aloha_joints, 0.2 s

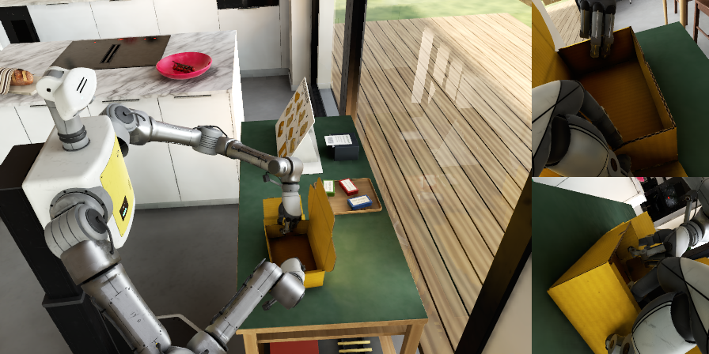R joints 26 38 -38 103 75 -49 -66, 614 -108 861, 41 24 -88, -12 97 22, 4, tips 18 43 132, 25 63 134, 5 63 134, -11 46 61. L joints 42 38 -46 89 87 -72 -30, 590 130 858, -29 -1 -96, -21 98 5, 0, tips 18 -42 121, 20 -56 123, 7 -48 68, -11 -46 60. Torso joints 808. Base. Camera 469 -966 1967, 5 79 -61, 99 -11 -5
[0.741, 0.662, -0.808, 1.545, 1.525, -1.254, -0.532, 0.00, 0.018, -0.042, 0.121, 0.020, -0.056, 0.123, 0.007, -0.048, 0.068, -0.011, -0.046, 0.060, 0.461, 0.672, -0.662, 1.804, 1.308, -0.854, -1.155, 0.04, 0.018, 0.043, 0.132, 0.025, 0.063, 0.134, 0.005, 0.063, 0.134, -0.011, 0.046, 0.061, 0.808, 0.000, 0.000, 0.000]

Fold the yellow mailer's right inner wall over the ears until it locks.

[0.738, 0.659, -0.815, 1.545, 1.515, -1.252, -0.529, 0.00, 0.021, -0.068, 0.108, 0.025, -0.032, 0.106, 0.007, -0.048, 0.067, -0.011, -0.046, 0.060, 0.461, 0.665, -0.675, 1.806, 1.260, -0.854, -1.118, 0.00, 0.011, 0.056, 0.127, 0.024, 0.059, 0.132, 0.006, 0.053, 0.128, -0.011, 0.047, 0.061, 0.808, 0.000, 0.000, 0.000]
